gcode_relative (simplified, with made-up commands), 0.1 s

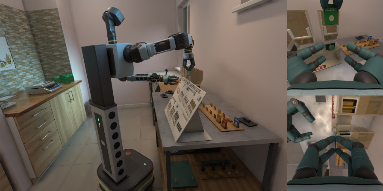R 527 -347 292, 3 -3 -100, 74 -67 5, 0, tips 19 -6 131, 19 8 131, -19 7 131, -19 -7 130. L 480 -276 196, 42 -90 -14, -91 -42 0, 48, tips 19 32 115, 19 -32 115, -19 -32 115, -19 32 115. Base. Camera -611 -977 494, 66 69 -30, 70 -71 -9

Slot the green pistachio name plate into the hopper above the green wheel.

T1 G91 G1 X0.9 Y-0.5 Z-0.5 A0.1 B0.3 C-0.4 S0.0
T2 G91 G1 X0.0 Y0.0 Z0.0 A0.0 B0.0 C0.0 S47.4
